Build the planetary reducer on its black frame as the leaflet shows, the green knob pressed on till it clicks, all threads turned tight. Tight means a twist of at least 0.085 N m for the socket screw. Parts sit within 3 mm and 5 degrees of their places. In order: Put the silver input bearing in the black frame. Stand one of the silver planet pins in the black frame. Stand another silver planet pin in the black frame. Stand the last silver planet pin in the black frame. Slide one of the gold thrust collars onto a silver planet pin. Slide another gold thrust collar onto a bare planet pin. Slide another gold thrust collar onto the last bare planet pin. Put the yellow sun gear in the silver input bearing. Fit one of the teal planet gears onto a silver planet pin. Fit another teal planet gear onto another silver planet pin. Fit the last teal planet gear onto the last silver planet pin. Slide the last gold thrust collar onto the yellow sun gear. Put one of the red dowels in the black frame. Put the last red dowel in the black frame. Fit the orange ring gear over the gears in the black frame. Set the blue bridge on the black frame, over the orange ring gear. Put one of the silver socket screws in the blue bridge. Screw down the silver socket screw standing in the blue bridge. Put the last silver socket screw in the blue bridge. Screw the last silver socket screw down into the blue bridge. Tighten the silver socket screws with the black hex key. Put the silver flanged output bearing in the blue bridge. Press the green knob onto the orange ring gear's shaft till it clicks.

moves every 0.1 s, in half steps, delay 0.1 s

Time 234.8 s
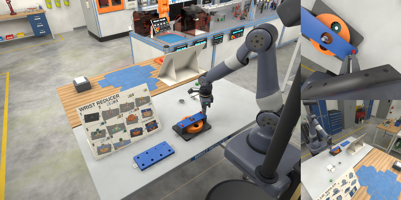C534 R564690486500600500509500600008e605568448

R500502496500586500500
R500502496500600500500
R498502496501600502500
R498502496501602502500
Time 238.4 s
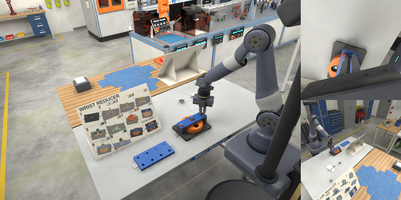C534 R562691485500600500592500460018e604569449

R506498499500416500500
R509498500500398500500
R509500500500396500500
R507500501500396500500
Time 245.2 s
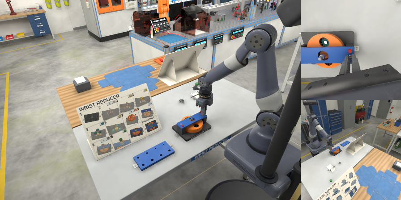C534 R564691485500600500583500556009e605568448

R495498498501606502500
R495498498499606503500
R496498500501602502500
R496498500500596500500
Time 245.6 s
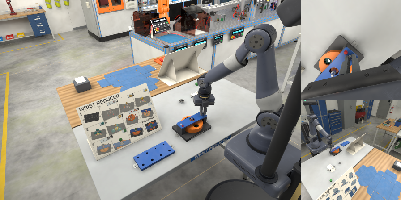C534 R562691485500600500596500471009e604569449

R498498501500560500500
R500498500500512500510
R502498499500458500505
R506500499500416500500
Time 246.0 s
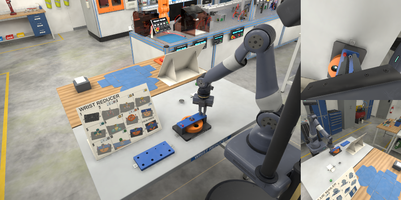C534 R562691485500600500595500468016e604569449

R509500500500398500500
R509498500498396501500
R507498501498394501500
R508500502500396500500
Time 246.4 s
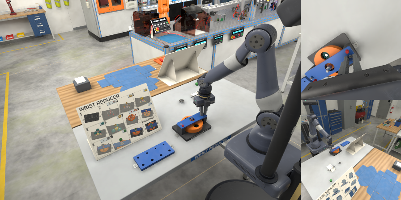C534 R564691485500600500585500553014e605568448

R507500505500396500500
R506500506500396500500
R505500504499396498500
R505500504499402498500
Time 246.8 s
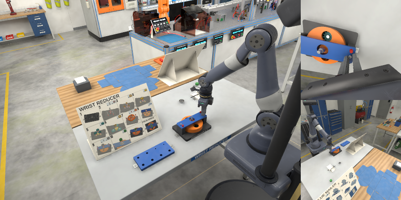C534 R565691486500600500531500595014e605569449

R502498504500440500500
hold
hold
hold
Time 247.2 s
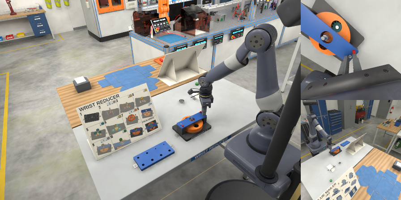C534 R565691487500600500505500600014e605569449

R501500497500544500486
R500500496500588500500
R499500494500602500500
R497500495501604502500
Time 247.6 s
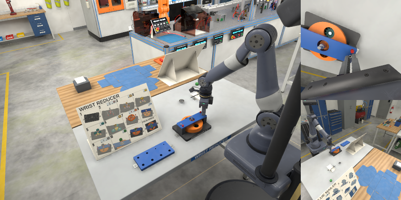C534 R564691486500600500554500584009e605569449

R497500495501606502500
R496500497500606500500
R495498498500606500500
R495498498501604502500
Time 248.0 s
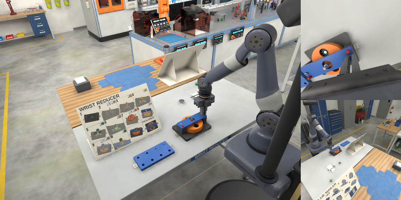C534 R563691485500600500600500510009e604569449

R496498500501604502500
R496498500500598500500
R498498501500560500500
R500498500500514500510
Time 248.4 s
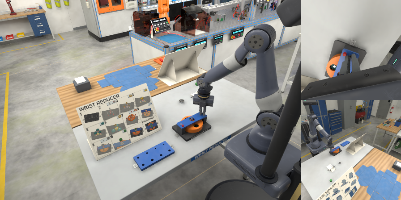C534 R562691485500600500590500456009e604569449

R502498499500458500505
R506498499500416500500
R509500500500400500500
R507500501500398500500
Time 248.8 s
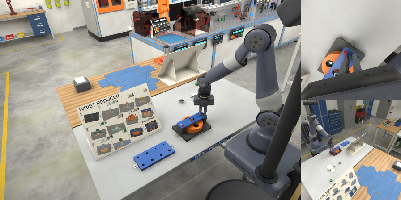C534 R563691485500600500600500505014e604569449

R507500501500396500500
R508498502500396500500
R507498505498396501500
R507500505497394499500
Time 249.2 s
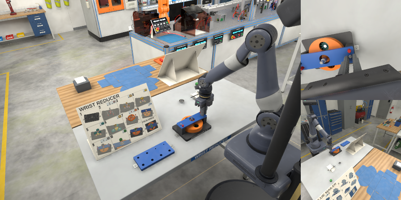C534 R564691486500600500558501581014e605568448

R505500504499396498500
R502500504500402500500
R502500504500440500500
R501500502500486500486
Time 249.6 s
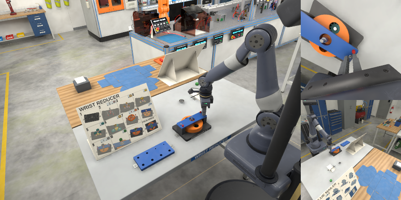C534 R565691486500600500506500600014e605569449

R501498497500542500500
R500498496501584502500
R499498494503600501500
R497498495502604499500
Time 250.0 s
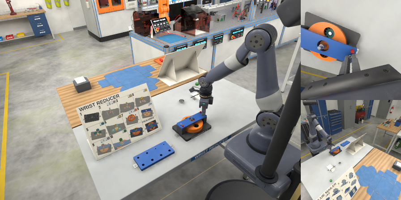C534 R564692486500600500554500584009e605568449

R497498495500606500500
R495498496501606502500
R495498498501606502500
R495498498501604502500
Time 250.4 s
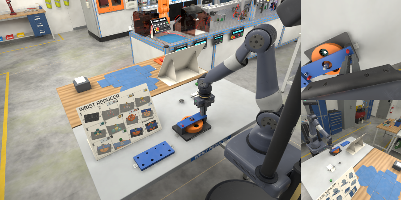C534 R563692485501600500598499520009e604569449

R496498500501604502500
R496498500501598502500
R498498501501560502500
R500498500500514500510
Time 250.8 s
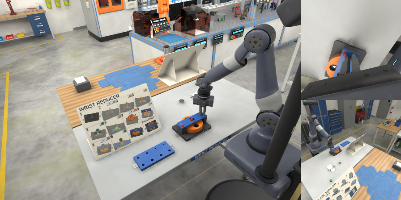C534 R562692485500600500590500456009e604569449

R502498499500460500505
R506498499500416500500
R509498500500396500500
R509500500498394501500
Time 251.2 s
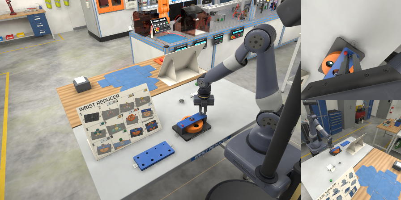C534 R563691485500600500600500506014e604569448

R507500501498398501500
R506500503500396500500
R506498503500394500500
R506500503499396498500
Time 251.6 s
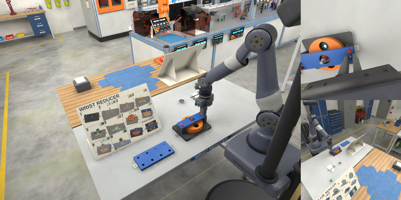C534 R564691485500600500566500575014e605568448

R506500506499396498500
R504500507500402500500
R502498504500440500500
R502498499500486500486
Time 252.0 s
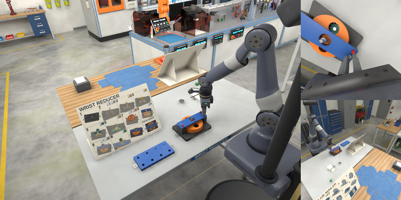C534 R565691487500600500507500600014e605569449

R501498497500540500500
R500500496500584500500
R499500494501602502500
R497500495501606502500
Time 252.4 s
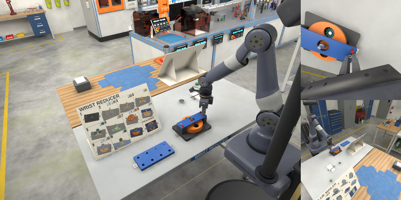C534 R564691486500600500555500584009e605568449

R495500496500604500500
R496498497500606500500
R495498498500604500500
R495498498501606502500
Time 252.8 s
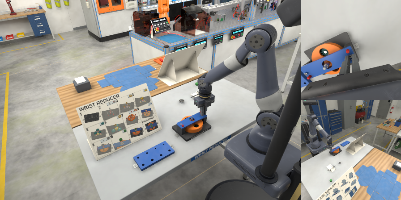C534 R563691485500600500599500510009e604569449

R494498501503606501500
R496498500501598502500
R498498501501560502500
hold
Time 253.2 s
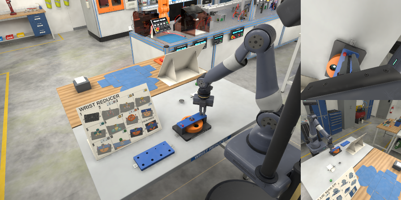C534 R562691485500600500590500456009e604569449

R500498500500502500500
hold
R502498499500492500510
R504498500500456500505
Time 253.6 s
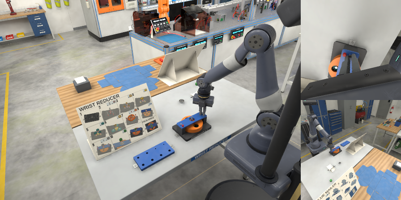C534 R562691485500600500590500457014e604569449

R506500499500416500500
R506500499500398500500
R507498501497398499500
R508498502497396499500
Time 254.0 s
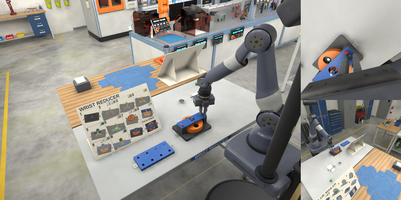C534 R563691485500600500597500525014e604569448

R508500502500394500500
R508500502500394500500
R506500503500396500500
R506500506500396500500
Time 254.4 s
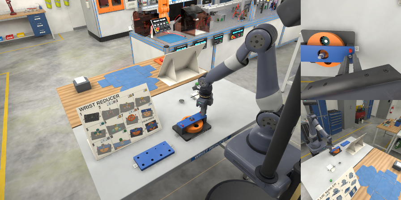C534 R564691486500600500541500591014e605568449

R503500505499402498500
R502500504499440498500
R501498502500486500486
R501498497501542502500
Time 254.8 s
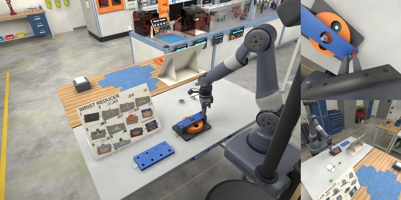C534 R565691487500600500507500600014e605569449

R499498494501584502500
R499500494500602500500
R497500495500602500500
R495500496500604500500
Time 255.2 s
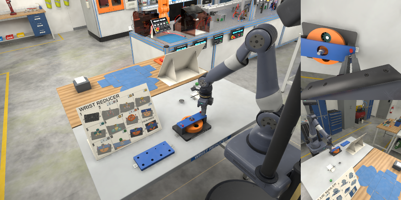C534 R564691485500600500569500572009e605568449

R496500497501606502500
R495500498501604502500
R495498498500604500500
R496498500500604500500
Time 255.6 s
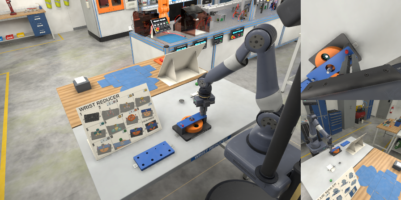C534 R563691485500600500600500500009e604569449

R496498502501596502500
R498498501503560501500
R500498500502514499510
R503498501500458500505
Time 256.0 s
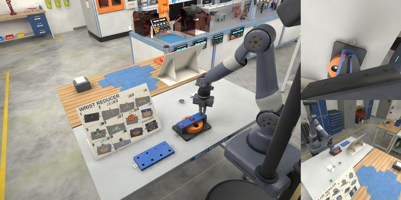C534 R562691485500600500590500457013e604569449

R506500499498416501500
R508500498498398501500
R507498501500398500500
R508498502500396500500
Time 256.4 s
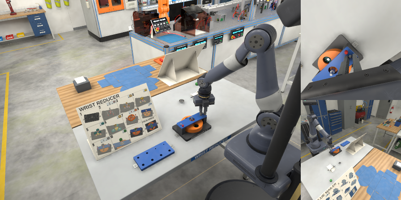C534 R563691485500600500594500535014e604569448

R508500502500394500500
R506500503500396500500
R506500503499396498500
R505500504499394498500
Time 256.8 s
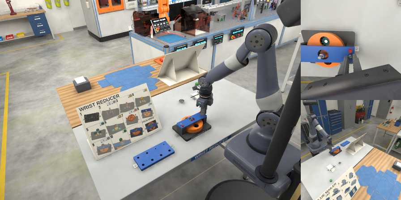C534 R564691486500600500549500587014e605568449

R503500505500404500500
R502498504500440500500
R503498501500486500486
R501498497500540500500
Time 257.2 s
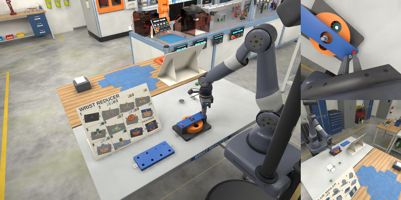C534 R565691486500600500507500600011e605569449

R500500496500584500500
R499500494501600502500
R497500495501604502500
R495500496500604500500
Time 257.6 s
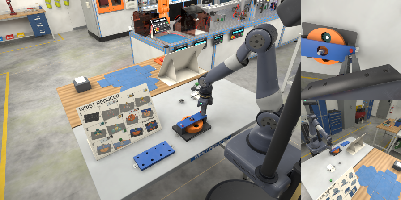C534 R564691485500600500570500571009e605568448

R496500497500604500500
R495500498501606502500
R495500498501604502500
R494498501500606500500
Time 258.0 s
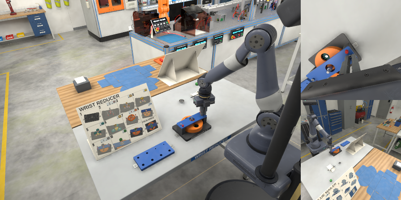C534 R563691485500600500599500490009e604569448

R495498503500598500500
R498498501501560502500
R500498500501514502510
R504498500500458500505
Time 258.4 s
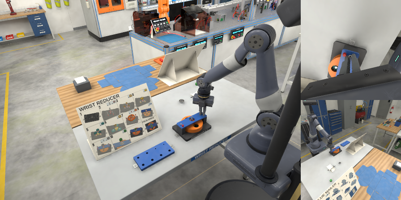C534 R562691485500600500590500456015e604569449

R506500499500416500500
R506500499500398500500
R507498501500396500500
R508498502500396500500
